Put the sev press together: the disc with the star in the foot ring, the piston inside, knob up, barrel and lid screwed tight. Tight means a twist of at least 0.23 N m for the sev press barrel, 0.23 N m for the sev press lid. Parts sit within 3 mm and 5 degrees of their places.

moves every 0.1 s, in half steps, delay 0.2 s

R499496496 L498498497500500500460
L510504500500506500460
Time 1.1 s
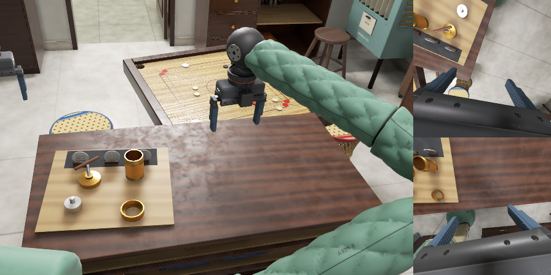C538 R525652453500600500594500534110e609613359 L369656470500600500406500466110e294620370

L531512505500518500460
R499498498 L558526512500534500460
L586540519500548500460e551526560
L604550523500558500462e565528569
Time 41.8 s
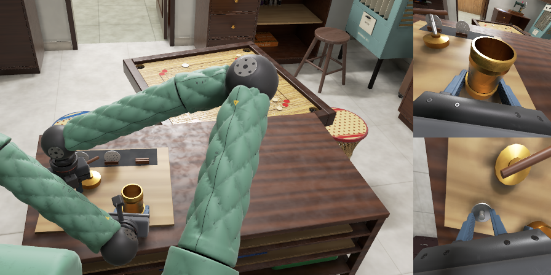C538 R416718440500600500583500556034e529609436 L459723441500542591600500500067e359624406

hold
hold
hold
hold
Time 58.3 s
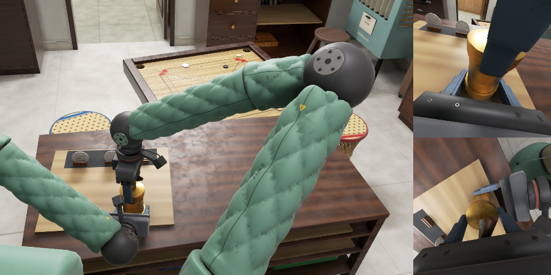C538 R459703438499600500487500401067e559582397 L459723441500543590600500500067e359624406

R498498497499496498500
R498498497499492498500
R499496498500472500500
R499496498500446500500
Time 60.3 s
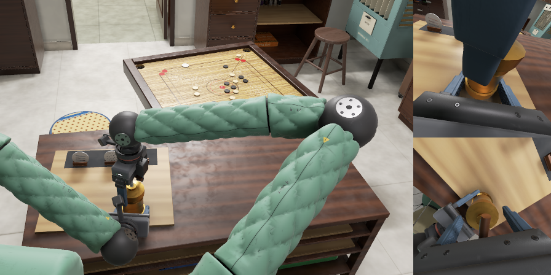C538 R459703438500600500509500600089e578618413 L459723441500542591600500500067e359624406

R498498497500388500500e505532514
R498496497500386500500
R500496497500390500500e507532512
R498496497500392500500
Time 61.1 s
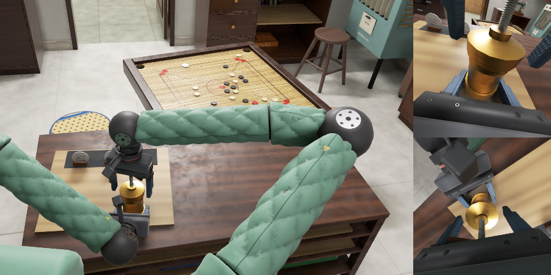C538 R459703438500600500400500501089e581627417 L459723441500542591600500500067e359624406

R499496496502408499500
R499498496502430499500
R498498497500464500500
hold
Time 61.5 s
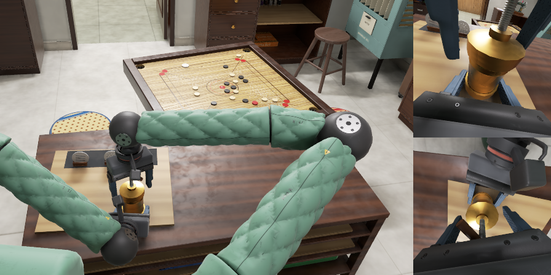C538 R459703438500600500421500438089e581630417 L459723441500542591600500500067e359624406

R499496498
hold
R499496498500502500460
R498496497500506500460
R498496497500520500460
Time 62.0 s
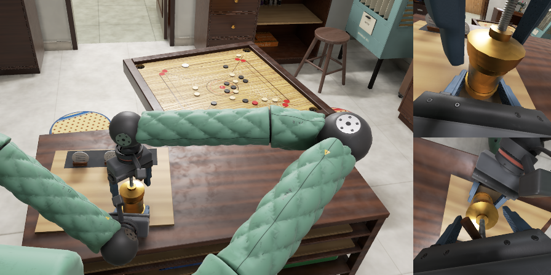C538 R459703438500600500424500435089e581630417 L459723441500542591600500500067e359624406

R498498497500542500460
R499498496500568500490
R499498496500592500490
R498498497500606500490e493486498
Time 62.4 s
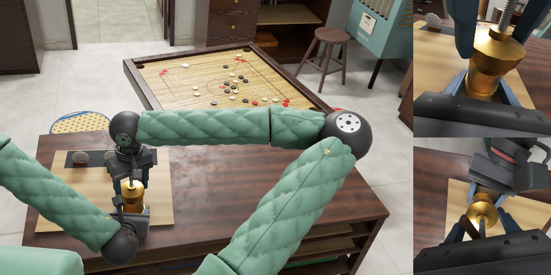C538 R459703438500600500412500453067e581628417 L459723441500543591600500500067e359624406

R498498497500612500500
R498498497500610500500e494486499
R498498497500610500500
R498498497500614500500e493482498
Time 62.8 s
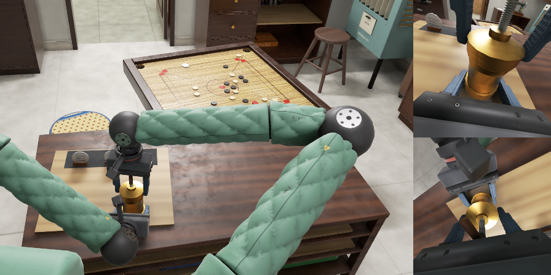C538 R459703438500600500404500528067e580623415 L459723441500542591600500500067e359624406

R498498497500614500500
R498498497500616500500e492482496
R498498497500616500500
R498498497500618500500
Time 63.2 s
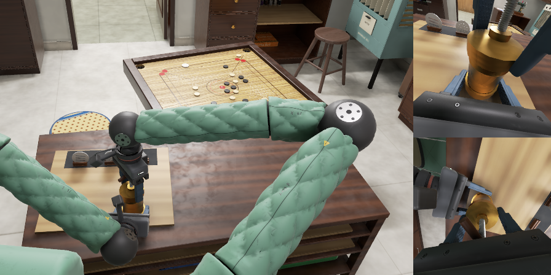C538 R459703438500600500456500590067e578618413 L459723441500543590600500500067e359624406

R498498497501614502500e489476495
R498498497501614502500
R499498498498614501500
R499498498498614501500e484472492
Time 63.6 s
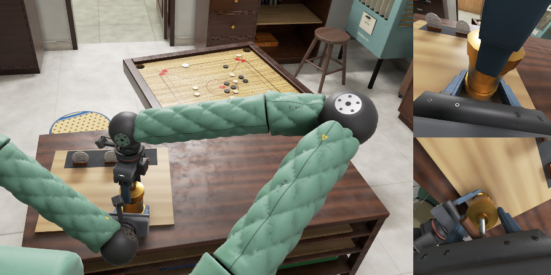C538 R459704438500600500541500591067e576611411 L459723441500542591600500500067e359624406

R498498497500614500500
R499498498500614500500e480468490
R499498498500616500500
R499498498500614500500e475462489
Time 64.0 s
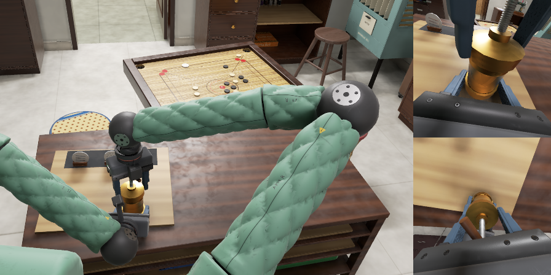C538 R459704438500600500596500530067e572602407 L459723441500543590600500500067e359624406

R499498498500614500500
R499498498502618499500
R499498498502622499500e457448482
R499498498502620499500
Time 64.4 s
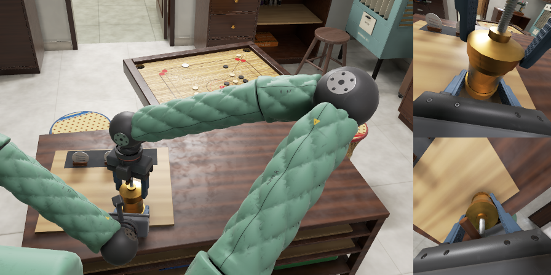C538 R459704438500600499585500447067e566592402 L459723441500543590600500500067e359624406

R499498498500614500500e465464489
R499498498500596500500e484488502
R500498497500568500500
R500498497500534500500
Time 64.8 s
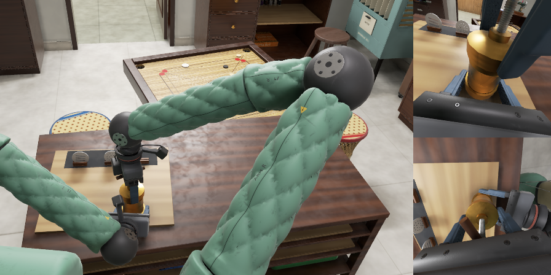C538 R459704438500600500515500401067e559583398 L459723441500543590600500500067e359624406

hold
hold
R498498497500496500522
R498498497500490500500
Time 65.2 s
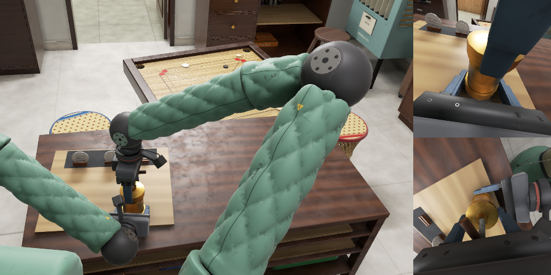C538 R459704438500600500492500400067e558581397 L459723441500543590600500500067e359624406

R498498497500470500500
R499496498502446499500e526542528
R500496497502416499500
R500498497500394500500
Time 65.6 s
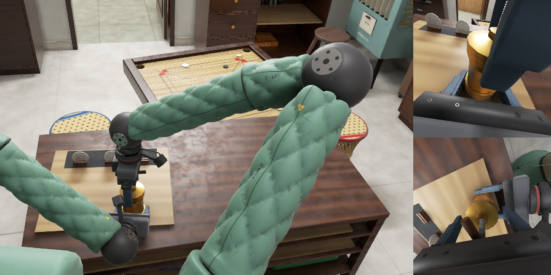C538 R459704438500600500508500400089e561585399 L459723441500543590600500500067e359624406

R498498497500384500500
R498498497500386500500
R498496497499386498500e526558533
R499496498500384500500
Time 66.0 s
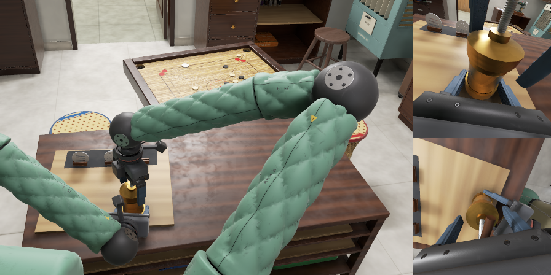C538 R459704438500600500576500434089e569597405 L459723441500543590600500500067e359624406

R500498497500386500500
R499498496500386500500e518548524
R498496497502386499500
R499498498500384500500e514544522
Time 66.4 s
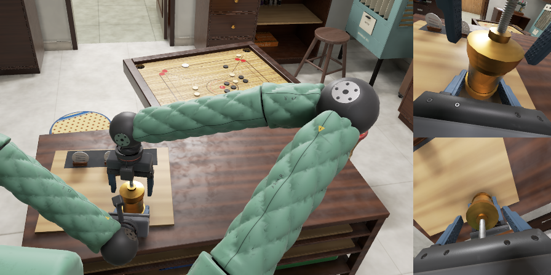C538 R459704438500600500599500514089e574607409 L459723441500543591600500500067e359624406

R498498497500384500500
R498498497500384500500e511542519
R498496497502386499500
R499496498502388499500e507536517
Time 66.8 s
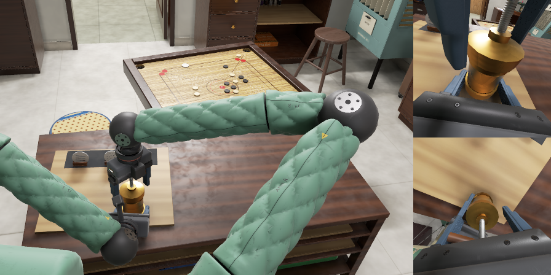C538 R459704438500600500553500585089e577615412 L459723441500543590600500500067e359624406

R499496498500396500500
R500498497500412500500
R499498496500440500500
R498498497500470500500
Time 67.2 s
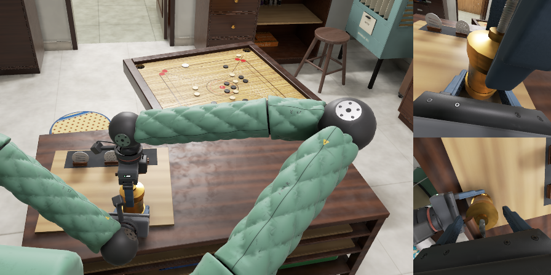C538 R459704438500600500477500597089e579620414 L459723441500543591600500500067e359624406

hold
hold
hold
R499496498500504500460
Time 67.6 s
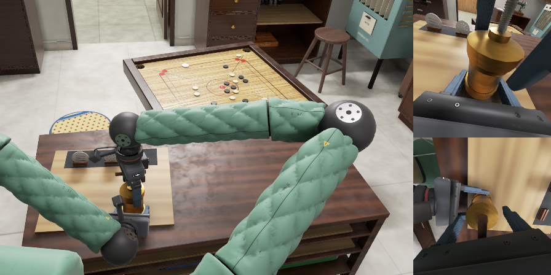C538 R459704438500600500458500591089e579621414 L459723441500543591600500500067e359624406

R498496497500512500460
R499496496500530500460e498504504
R499496496500552500460
R499498498500580500490e493490500
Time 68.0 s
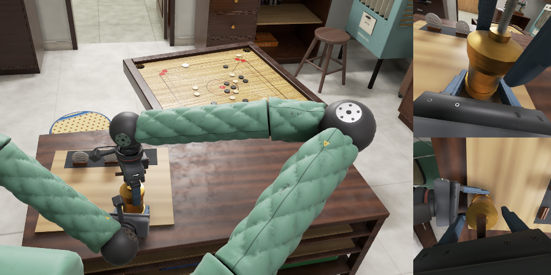C538 R459704438500600500464500593066e579620414 L459723441500543590600500500067e359624406

R499498498500602500490
R500498497500612500490e489478495
R500498497500614500500
R499498496500612500500e486476495
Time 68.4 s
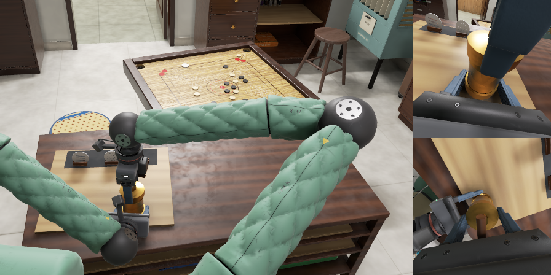C538 R459704438500600500527500596066e577615412 L459723441500542591600500500067e359624406

R499498496500614500500
R499498496498616501500e482472493
R499498496498616501500
R498498497500612500500e480470493
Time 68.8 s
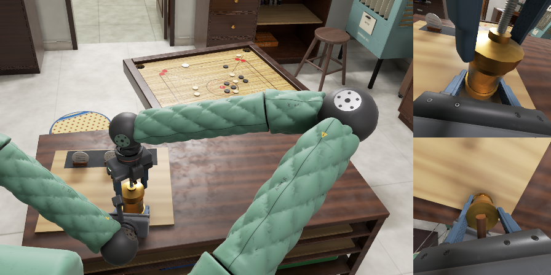C538 R459704438500600500590500543066e574608409 L459723441500542591600500500067e359624406

R498498497500612500500
R498498497498614501500
R498498497500614503500e472460488
R496498495500616500500
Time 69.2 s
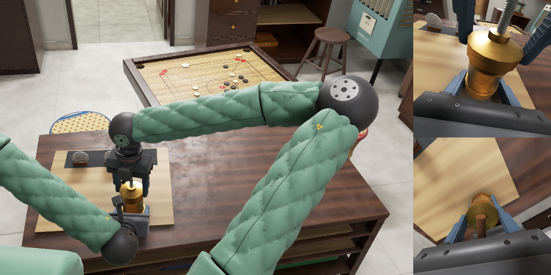C538 R459704438500600500592500461066e569598406 L459723441500542591600500500067e359624406

R498498497500618500500e462452485
R498498497500610500500
R498498497500592500500
R498498497500562500500
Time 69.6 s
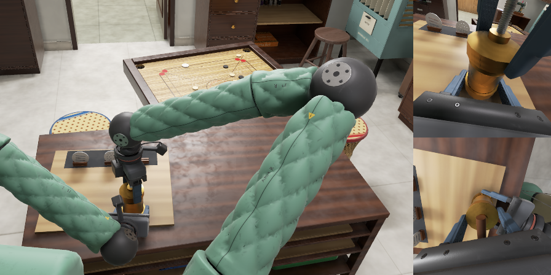C538 R459704438500600500530500405066e562587400 L459723441500543590600500500067e359624406

R498498497500528500500
hold
hold
R498498497500496500522
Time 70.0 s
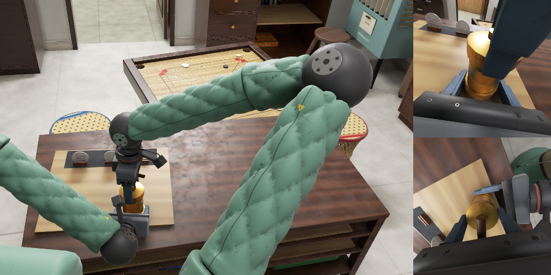C538 R459704438500600500493500400066e559582398 L459723441500543590600500500067e359624406

R498498497500490500500
R498498497500474500500
R498496497502454499500
R499496498502424499500e531552532
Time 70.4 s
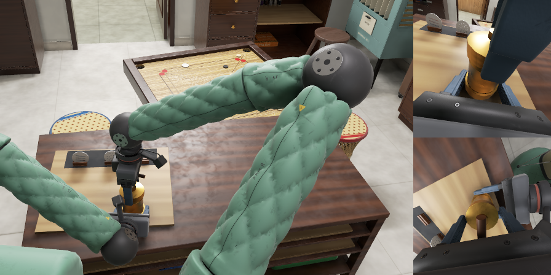C538 R459704438500600500498500400088e560584399 L459723441500543591600500500067e359624406

R499496498500396500500
R500498497500386500500
R500498497500386500500
R498498497499386498500e525558534
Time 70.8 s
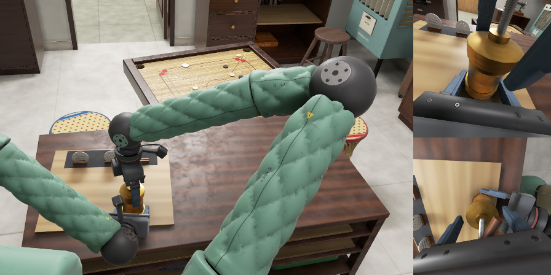C538 R459704438500600500558500418088e568595404 L459723441500542591600500500067e359624406

R498496497500386500500
R498496497500388500500
R499498498502386499500e516546523
R499498498502386499500
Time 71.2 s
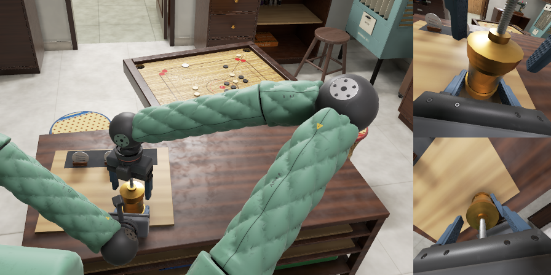C538 R459704438500600500599500489088e573605408 L459723441500542591600500500067e359624406

R500498497500388500500
R498496497500386500500e513542521
R498496497500384500500
R499498498500386500500e509538519
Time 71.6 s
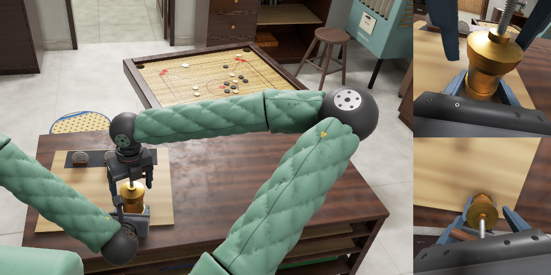C538 R459704438500600500574500568088e576613411 L459723441500542591600500500067e359624406

R500498497502386499500
R498498497502384499500e506534515
R498498497500386500500
R499496498500388500500e505532514
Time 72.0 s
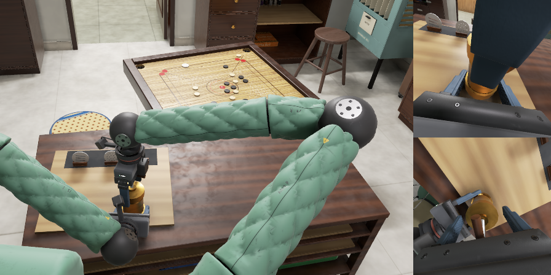C538 R459704438500600500497500600088e578619414 L459723441500543591600500500067e359624406

R499496498500390500500
R500498497502390499500e504530512
R499498496502390499500
R498496497500392500500e504528512
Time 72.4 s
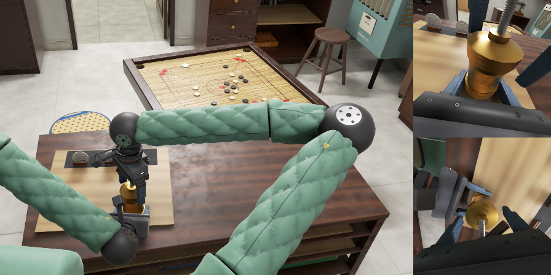C538 R459704438500600500424500565088e580625415 L459723441500542591600500500067e359624406

R498496497500394500500
R499498498500392500500e504526509
R500498497500392500500
R499496498500392500500e504524509
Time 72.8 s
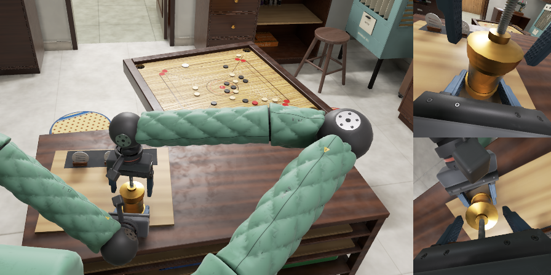C538 R459704438500600500401500488088e581629417 L459723441500542591600500500067e359624406

R498496497500404500500
R498498497500426500500
R498496497502452499500
R499496498502478499500
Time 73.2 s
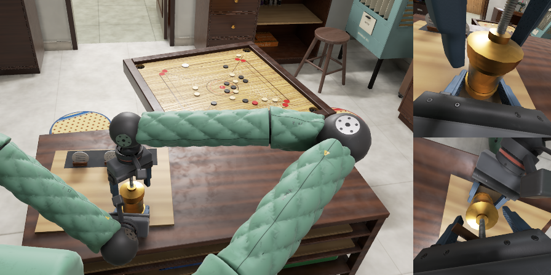C538 R459704438500600500435500424088e581632418 L459723441500542591600500500067e359624406

R500496497500494500500
R500498497
Re501514504
hold
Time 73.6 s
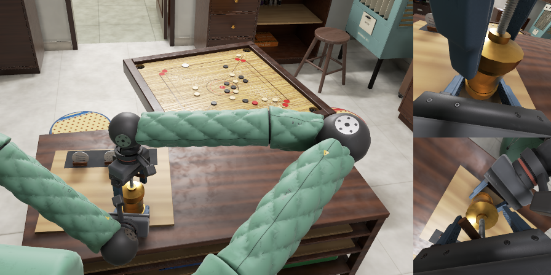C538 R459704438500600500448500415088e581632418 L459723441500542591600500500067e359624406

hold
R498496497500504500460
R498496497500508500460
R499496498500514500460
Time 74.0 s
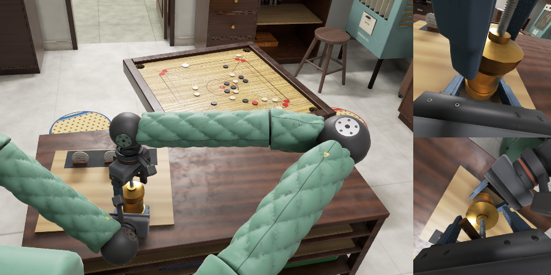C538 R459704438500600500447500415088e581633418 L459723441500542591600500500067e359624405

R499496498500524500460
R498498497500558500490
R498498497500590500490e496492501
R498498497500604500490
